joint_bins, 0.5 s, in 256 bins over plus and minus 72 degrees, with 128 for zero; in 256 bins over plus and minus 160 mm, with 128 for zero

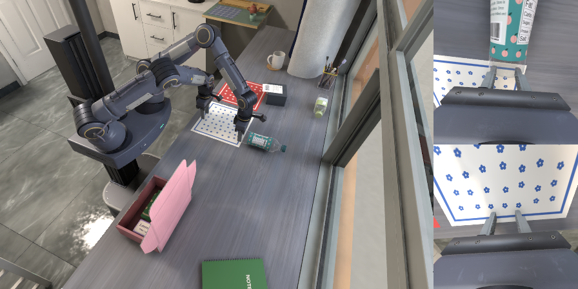R joints -48 77 19 70 -36 58 82, 322 266 13, 0 0 -100, 0 -100 0, 40. L joints 1 53 6 79 -31 54 25, 562 180 31, 0 0 -100, 3 -100 0, 40. Torso joints 477. Base. Camera 751 -632 891, -24 62 -75, 92 40 4

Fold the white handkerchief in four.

128 128 128 128 128 128 128 94 128 130 128 124 128 130 127 92 128 128 128 128
